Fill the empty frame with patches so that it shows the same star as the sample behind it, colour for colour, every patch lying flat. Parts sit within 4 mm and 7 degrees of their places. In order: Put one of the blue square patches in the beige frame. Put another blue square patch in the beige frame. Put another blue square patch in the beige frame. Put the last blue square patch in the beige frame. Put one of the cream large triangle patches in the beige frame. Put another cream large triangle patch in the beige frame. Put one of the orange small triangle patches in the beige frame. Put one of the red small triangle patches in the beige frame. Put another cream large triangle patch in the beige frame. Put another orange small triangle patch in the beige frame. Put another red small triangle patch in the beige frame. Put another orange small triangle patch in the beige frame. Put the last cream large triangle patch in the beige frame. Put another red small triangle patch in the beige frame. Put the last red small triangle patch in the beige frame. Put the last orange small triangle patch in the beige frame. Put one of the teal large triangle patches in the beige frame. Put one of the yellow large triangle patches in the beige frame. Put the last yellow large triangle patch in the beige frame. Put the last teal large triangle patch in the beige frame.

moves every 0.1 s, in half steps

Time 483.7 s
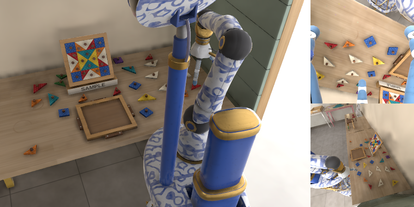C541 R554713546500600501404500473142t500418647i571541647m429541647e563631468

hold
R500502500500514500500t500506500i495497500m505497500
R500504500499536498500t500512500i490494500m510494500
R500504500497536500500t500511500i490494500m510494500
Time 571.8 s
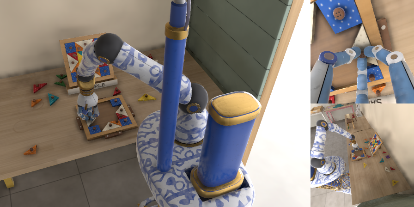C541 R433766527497600503412496548008t500489646i510506646m489506646e467645478

hold
R500500500t500505498i493496497m507496497
R500502500t500501500i499500500m501500500
Rt500499500i501500500m499500500
R500500500t500498500i501501500m499501500
Rt500498499i502501499m498501499
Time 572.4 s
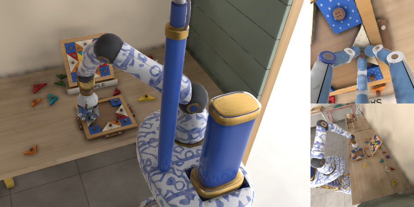C541 R433766527497600503412496548012t500487647i512507647m488507647e467645478

R500498500t500497499i502501499m498501499
R500496500t500492500i507504500m492504500
R500490500t500491500i508505500
R500472500t500493501
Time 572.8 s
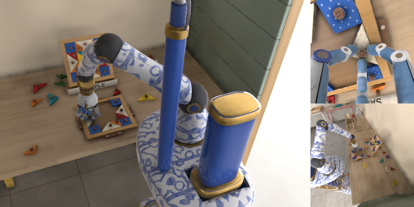C541 R433765527497600503412496548025t500479646i517510646m482510646e467644478

R500458503500502500500
R496460518500510500500m499501500
R487472540499520498500
R476488565496534498500e480534523
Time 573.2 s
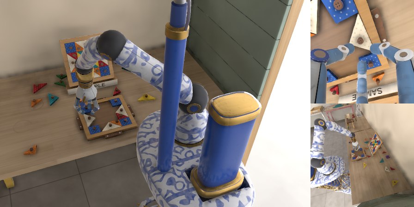C541 R432757531497600503416496554032t500476647i521512646m479512646e469642478

R471498584496542498500
R469500593499546498500
R469502596499548498500
R468510594497548500500
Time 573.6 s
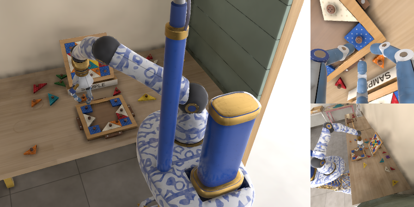C541 R425757550500600501439499579032t500476647i521512646m479512646e463654489

R470518590497546500500
R478520571500536500500
R486518548501524502500
R492512523501512502500
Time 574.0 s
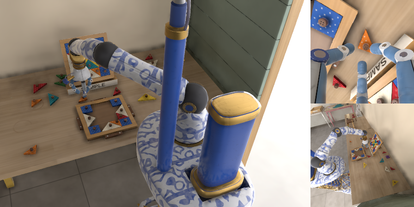C541 R421760565501600500462500592032t500476647i521512646m479512646e462667502

hold
hold
hold
hold
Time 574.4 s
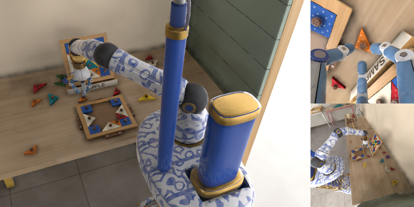C541 R420761566500600500463500593032t500476647i521512646m479512646e462668503

R499516498t500503499i499499500m502499500e494514499
R499532498t500506499i497498500m504498500e493524500
R497532500t500505500
R500520500t500504500i497498500m504498500
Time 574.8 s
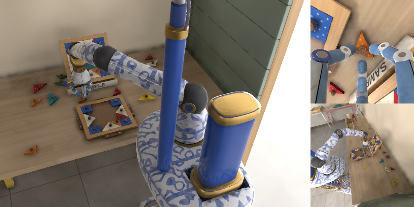C541 R420766566500600500463500593025t500481646i519511646m482510647e461672503

R502510499t500504500i496498500m504498500
Rt500505500m504498500
R500500500i496498500m504498500
Rt500504500i496498500m504497500
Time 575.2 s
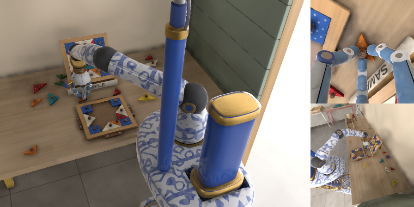C541 R420767566500600500463500593016t500486646i515509646m486508647e461672503

Rt500504500i496498500m504497500
R501498502t500504500i496498500m504497500
R500490500t500501500i499499500m502499499
R500482500t500504497i494496496m507496496
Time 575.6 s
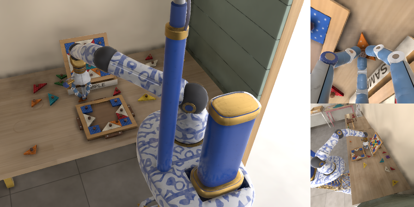C541 R420767566500600500463500593010t500488647i513508647m488506648e461672503

R500472500t500508495i489493493m512494492
R502464499t500510494i487493492m514492492
R504466492m513493492
R508472481500502500500m512493493
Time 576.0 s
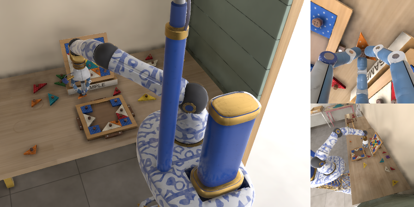C541 R420761565500600500463500593008t500489646i512507646m490506646e461667502

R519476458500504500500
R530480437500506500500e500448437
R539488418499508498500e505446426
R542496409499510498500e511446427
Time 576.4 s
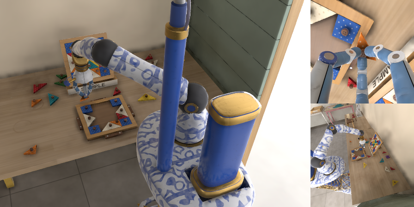C541 R425756555499600501466499594008t500489646i512507646m490506646e462657490

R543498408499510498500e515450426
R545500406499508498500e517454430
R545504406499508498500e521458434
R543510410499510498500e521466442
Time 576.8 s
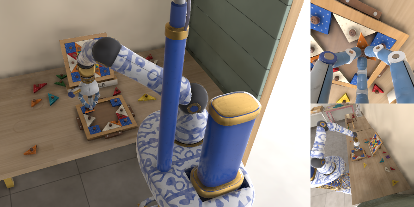C541 R434756535499600500473500596008t500489646i512507646m490506646e466646475

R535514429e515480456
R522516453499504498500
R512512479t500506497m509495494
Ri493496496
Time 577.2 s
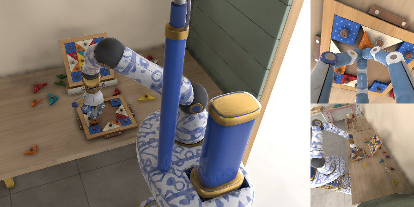C541 R440760522499600500477500597000t500493644i507504643m494503644e468643468

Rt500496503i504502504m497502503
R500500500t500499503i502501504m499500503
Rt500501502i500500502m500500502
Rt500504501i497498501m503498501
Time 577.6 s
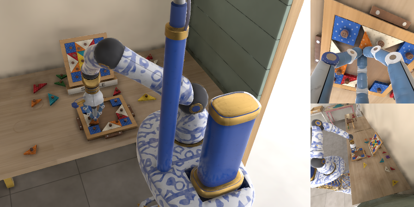C541 R440760522499600500477500597002t500491647i509505647m492504647e468643468

Rt500501500i499500500m500501500
R500498500500486500500t500492500i506503500m494504500
R500498500500466500500t500486499i511506499m489506499
R500498503501442502500t500485500i512507500m487507500
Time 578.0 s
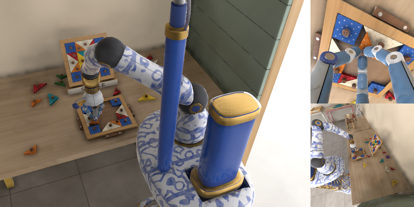C541 R440760522499600499466500594012t500485647i512507646m489507647e469642469

R498496504500418503500
R500494503500404503500t500496500e512484526
R500494503501402502500m498501500
R500496503500402500500
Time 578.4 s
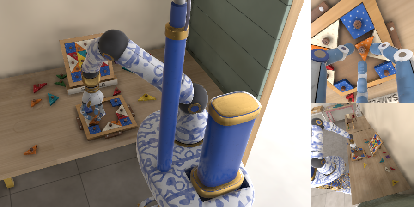C541 R440759522499600500420499561031t500476647i520512647m480512647e471638475

R497496502500402500500
R500496503501402502500
R500496503500402503500
R500496503498402501500e513490528
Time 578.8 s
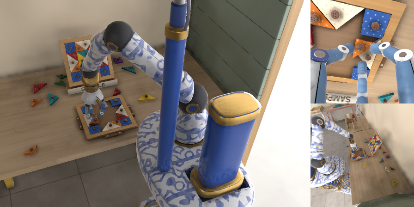C541 R440759523499600500402499482032t500476647i521512647m479512647e475635482

R500494503500402500500
R500496500500402500500
R500496503498402501500
R498494504498418501500
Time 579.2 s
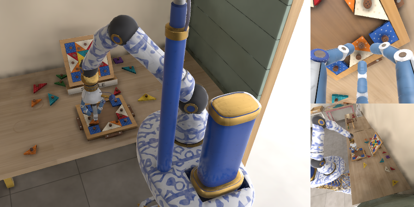C541 R440758523500600500432500427032t500476647i521512647m479512647e478633488

R498492501501444502500
R499494498500470500500e503496500
hold
R500500500500498500500
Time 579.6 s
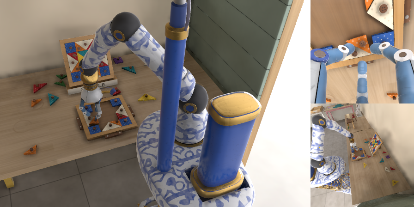C541 R440757523500600500463500407032t500476647i521512647m479512647e479632490

hold
hold
R500502500500496500500
R501506502500490500500
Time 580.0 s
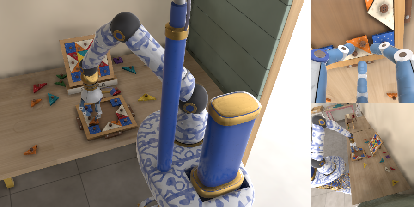C541 R440757524500600500464500407032t500476647i521512647m479512647e479632490

R503506500500482500500
R504504499500474503500
R506502498506472511500
R507502500511470524500
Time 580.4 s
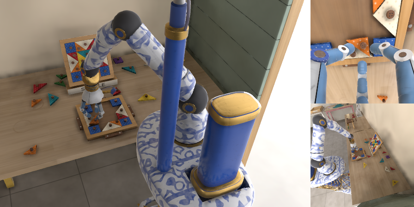C541 R440758524497600502481501402032t500476647i521512647m479512647e481631492

R507500500516470531500
R507500500518470531500
R506500498516476525500
R504500499512484519500
